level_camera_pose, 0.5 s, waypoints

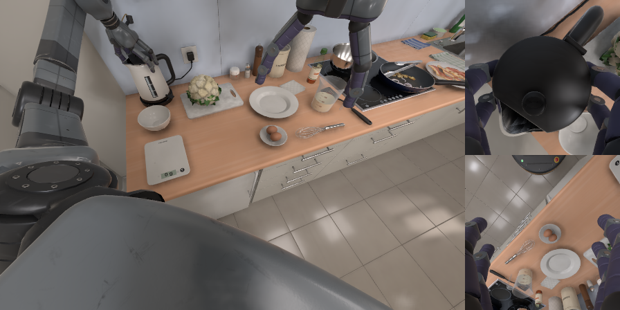R 147 192 303, 0 100 0, -91 0 42, 151, tips 22 -87 176, 22 87 176, -22 87 176, -22 -87 176. L -430 404 789, 8 95 30, 94 3 -33, 105, tips 22 61 177, 22 -63 176, -22 -65 176, -22 64 176. Camera 607, 0 84 55, 100 0 0
R537548326500600500409500542151t500500500i500500500m500500500r500500500 L392601447508595530594503467105t500500500i500500500m500500500r500500500

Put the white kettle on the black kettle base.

R537548325500600500409500542151 L393596444510595529595500467091t499475498i500543495m500541497r500456495
